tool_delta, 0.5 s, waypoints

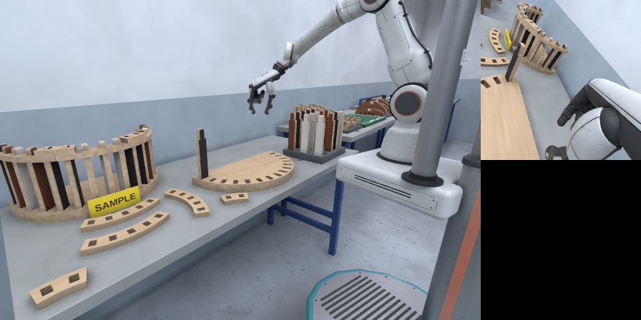R 92 150 1213, -4 100 0, -100 -4 4, 24, tips 21 34 177, 22 98 178, 9 62 105, -14 57 94, -30 55 84. Base. Camera 402, -1 31 95, 100 2 0

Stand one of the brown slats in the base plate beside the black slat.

R367362499502498561499t500500500i499499500m500500500r500500500l501499499 B500500500
